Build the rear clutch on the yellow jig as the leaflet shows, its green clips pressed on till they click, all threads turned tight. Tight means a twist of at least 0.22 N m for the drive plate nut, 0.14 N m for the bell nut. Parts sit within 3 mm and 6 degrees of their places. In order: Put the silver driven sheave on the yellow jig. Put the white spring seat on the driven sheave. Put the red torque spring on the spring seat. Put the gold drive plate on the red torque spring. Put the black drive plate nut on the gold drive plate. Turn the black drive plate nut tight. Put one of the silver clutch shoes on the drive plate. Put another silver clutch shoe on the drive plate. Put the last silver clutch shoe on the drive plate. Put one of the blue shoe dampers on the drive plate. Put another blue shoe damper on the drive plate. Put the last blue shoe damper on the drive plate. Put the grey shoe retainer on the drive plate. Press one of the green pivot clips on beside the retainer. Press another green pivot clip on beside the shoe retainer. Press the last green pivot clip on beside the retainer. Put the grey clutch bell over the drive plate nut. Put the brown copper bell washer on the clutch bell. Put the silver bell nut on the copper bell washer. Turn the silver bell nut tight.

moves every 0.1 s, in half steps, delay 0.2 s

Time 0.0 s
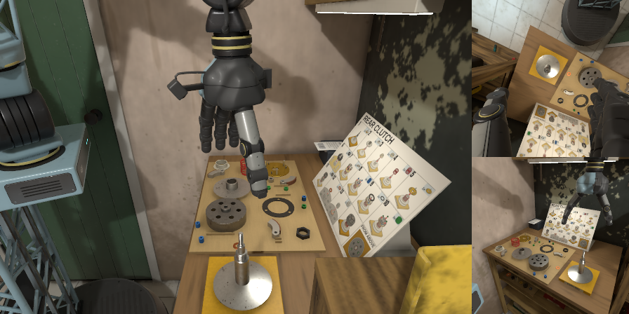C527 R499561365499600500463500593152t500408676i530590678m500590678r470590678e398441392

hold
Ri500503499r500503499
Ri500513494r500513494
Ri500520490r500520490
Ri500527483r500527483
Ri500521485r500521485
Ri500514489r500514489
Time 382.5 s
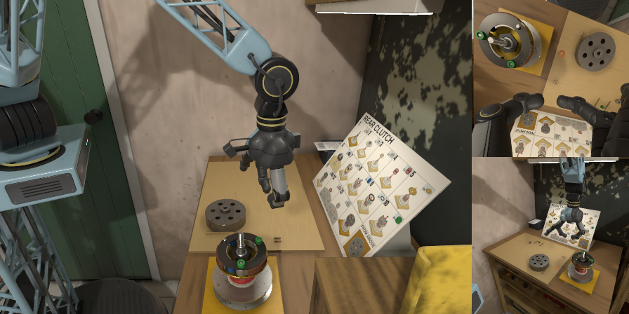C527 R519600395499600503470497595021t500477658i530624657m500521660r470622659e429459381

R535536611500456500500
R534538607502454500500
R536540607502454498500r500503497
R534542607500454498500
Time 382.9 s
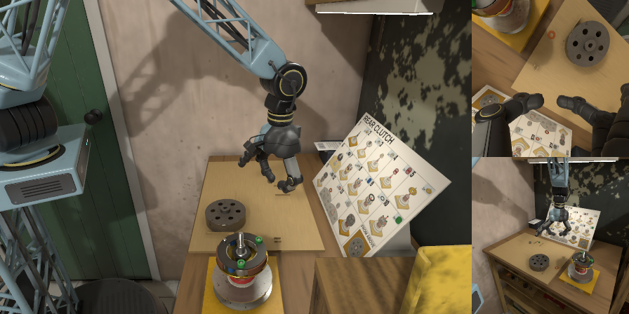C527 R526607418498600502441497581021t500477658i530624657m500521660r470622659e441467386

R534544605500454498500
R534548603500454500500
R535552601502456500500
R532554597502458498500e561566533
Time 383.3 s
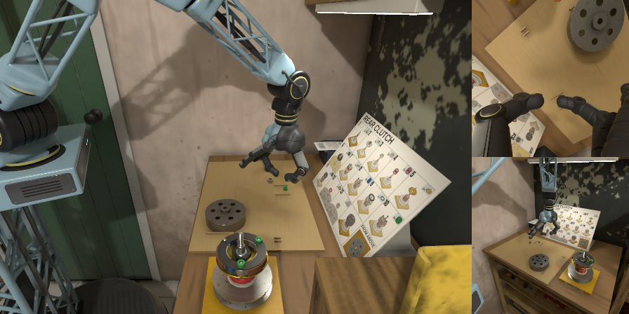C527 R533616439497600501418497558021t500477658i530624657m500521660r470622659e454477393

R528556586500460498500
R521556565500466498500
R514554544502472498500
R507544523502480498500
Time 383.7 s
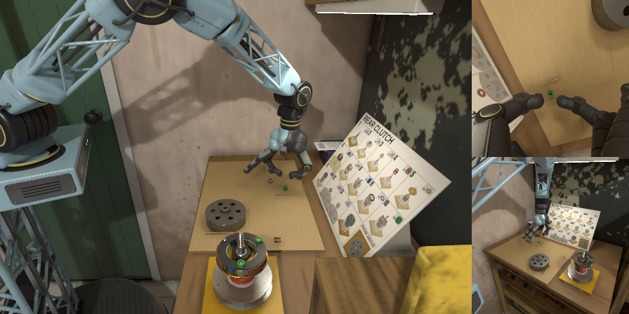C527 R539629458497600500405497530021t500477658i530624657m500521660r470622659e466490400

R504530507
R502516502500496500500
hold
hold
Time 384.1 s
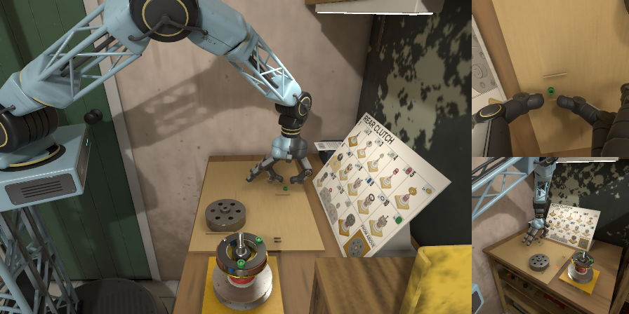C527 R540635459497600501403497523021t500477658i530624657m500521660r470622659e469496402

R498500500
hold
hold
hold
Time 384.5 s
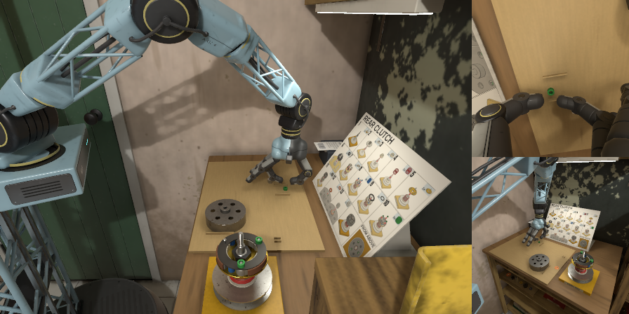C527 R540635459497600501403497523021t500477658i530624657m500521660r470622659e469496402

R498512498
R496524499
R496530499
R498522500
R500512500
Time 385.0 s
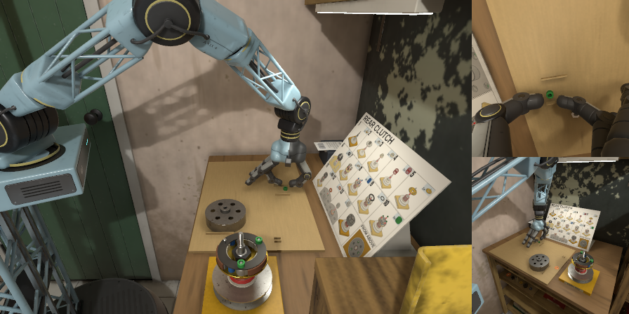C527 R539639459497600501403497523021t500477658i530624657m500521660r470622659e470498402

hold
hold
Rt500502500m500498500r500503497
Rt500505500m500495500
hold
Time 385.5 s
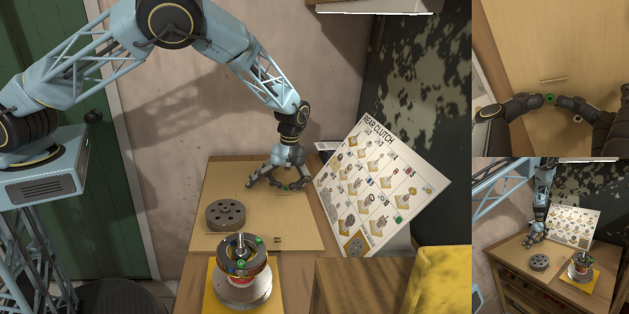C527 R539640459497600501403497523021t500477658i530624657m500521660r470622659e471498402

Rt500504500m500495500r500503497
Rt500504500m500495500
hold
Rt500500499i500500501m500498499r500503497
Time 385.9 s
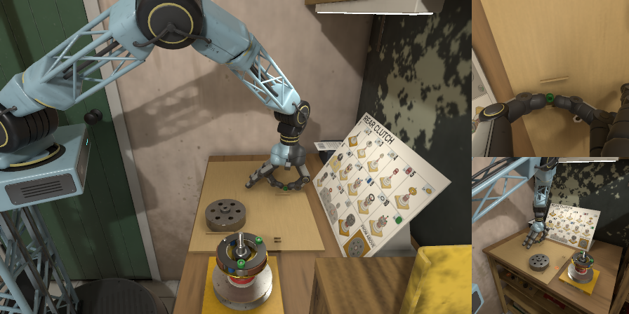C527 R539640459497600501403497523010t500482658i530624657m500515660r470621660e471498402

Rt500502498i500497503m500496498r500500499
Ri500493506r500497502
Ri500493506r500497503
Ri500492506r500499501
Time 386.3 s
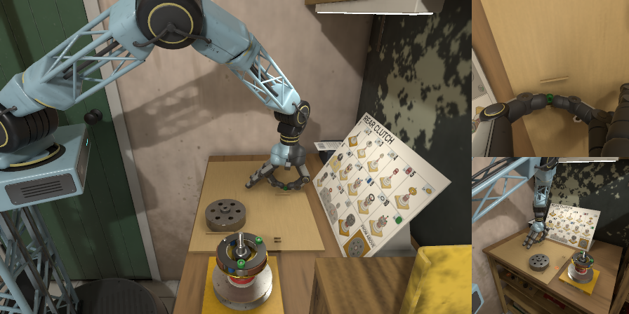C527 R539640459497600501403497523007t500483658i530622660m500513660r470617664e471498402

Ri500492506m500496498r500500499
Ri500492506r500499501
Ri500492505r500498501
R500492500t500503499m500495498r500495503
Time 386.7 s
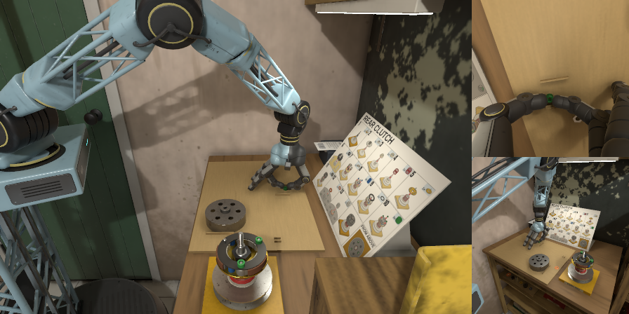C527 R539640459497600501403497523007t500483658i530612667m500513660r470615665e471498402

R500482498500502500500i500495503r500497502
R494464491500510500500i500495503
R487446478500524500500t500503498i500495503r500505497
R478434458500536500500i500496502r500504497
